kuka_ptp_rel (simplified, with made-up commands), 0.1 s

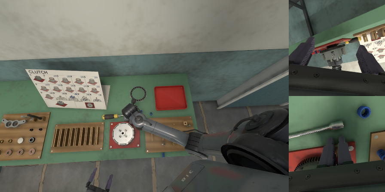R joints -1 -2 -27 84 23 -84 -140, 386 -87 785, 0 0 -100, -59 -81 0, 12. L joints -36 40 -14 91 -23 21 -26, 242 244 793, 55 -67 -49, 82 37 43, 94. Torso joints 559. Base. Head -39 69. Camera 203 -35 1667, 28 -23 -93, -64 -77 0

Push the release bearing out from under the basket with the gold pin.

R: PTP_REL {A1 0.01, A2 -0.12, A3 0.08, A4 -0.33, A5 -0.10, A6 0.29, A7 0.03}
R: GRIP(0.3)
